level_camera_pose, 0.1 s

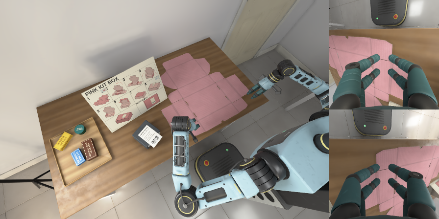R 565 813 478, -37 91 -20, -80 -42 -43, 18, tips 19 -17 131, 19 17 131, -19 17 131, -19 -17 131. L 159 812 257, 36 91 20, -80 41 -44, 17, tips 19 17 131, 19 -17 131, -19 -17 131, -19 17 131. Base. Camera 898, 1 91 42, 100 -1 0
R641703370463591480420458457018t500500500i500500500m500500500r500500500 L540703314536591520420541456017t500500500i500500500m500500500r500500500 B500500500

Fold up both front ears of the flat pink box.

R641705369463591480420458457018t500500501 L540705314536591520420541456018
